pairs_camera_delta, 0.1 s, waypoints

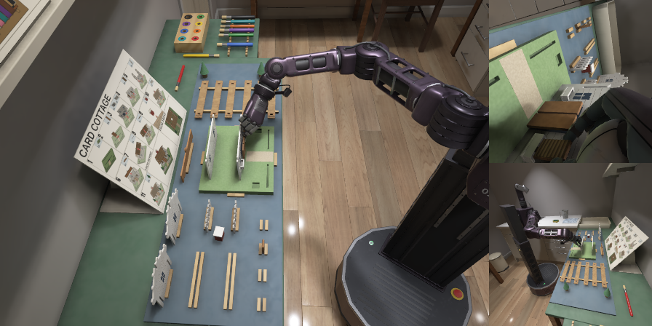R 2 -103 1060, -53 48 70, -5 80 -59, 9, tips 13 24 104, 13 54 105, 6 38 53, -9 35 47, -18 35 43. Base. Camera 877, -5 -60 -80

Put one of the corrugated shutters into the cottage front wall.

position x=+0 y=+0 z=+0 grip=-9 thumb thumb_x=+0 thumb_y=+2 thumb_z=+0 index index_x=+0 index_y=-2 index_z=+0 middle middle_x=+0 middle_y=+0 middle_z=+0 ring ring_x=+1 ring_y=-1 ring_z=+1 little little_x=+1 little_y=-1 little_z=+0 | base forward=+0 left=+0 turn_left=+0.0
